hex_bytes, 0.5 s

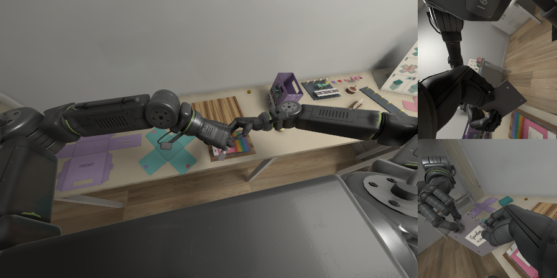R 74 411 234, -61 39 -69, -74 1 67, 0, tips 14 38 101, 18 48 103, 4 49 103, -10 54 102, -23 57 92. L 45 374 191, 40 89 22, -83 25 50, 0, tips 13 -32 105, 20 -44 106, 5 -45 105, -8 -36 47, -18 -35 43. Base. Head -12 60. Camera 1420, 0 87 50, 100 0 0

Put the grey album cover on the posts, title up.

7FB8027FF7F780E80EFFF8008008008008008008008008008008008008008008008148B55B882782A77FDB08068588027F979A7FC8047AE8028018158217FD80781A800800800800800
